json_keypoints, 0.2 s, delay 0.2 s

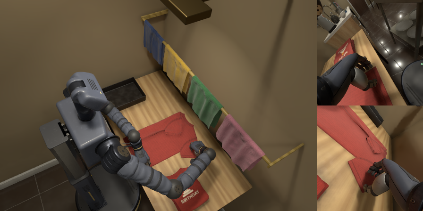R 573 -273 834, 14 1 -99, 8 100 3, 38, tips 15 20 124, 21 74 126, 4 73 125, -13 74 122, -28 76 109. L 227 -157 836, 0 0 -100, 9 100 0, 38, tips 16 -20 124, 21 -73 125, 4 -74 125, -12 -74 121, -28 -77 109. Base. Camera -44 -658 2248, 36 47 -81, 83 -56 4
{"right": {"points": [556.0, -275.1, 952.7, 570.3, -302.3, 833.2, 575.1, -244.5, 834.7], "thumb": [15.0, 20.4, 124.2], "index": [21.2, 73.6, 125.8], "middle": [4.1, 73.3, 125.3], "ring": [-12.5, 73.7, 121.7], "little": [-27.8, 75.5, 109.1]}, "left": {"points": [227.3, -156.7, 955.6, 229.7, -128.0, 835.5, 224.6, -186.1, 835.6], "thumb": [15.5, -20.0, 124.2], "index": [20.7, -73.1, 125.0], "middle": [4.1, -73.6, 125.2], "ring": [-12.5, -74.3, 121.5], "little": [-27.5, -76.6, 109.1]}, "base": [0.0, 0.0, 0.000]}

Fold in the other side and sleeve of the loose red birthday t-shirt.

{"right": {"points": [556.0, -275.0, 952.7, 570.3, -302.1, 833.2, 575.1, -244.4, 834.7], "thumb": [15.1, 20.2, 124.2], "index": [21.2, 72.8, 125.8], "middle": [4.2, 72.5, 125.3], "ring": [-12.5, 73.8, 121.6], "little": [-27.7, 74.9, 109.0]}, "left": {"points": [227.2, -157.6, 951.4, 229.7, -128.6, 831.3, 224.6, -187.8, 831.6], "thumb": [14.5, -20.0, 124.2], "index": [20.7, -74.1, 125.0], "middle": [4.1, -74.6, 125.2], "ring": [-12.5, -74.1, 121.5], "little": [-27.4, -76.8, 109.2]}}
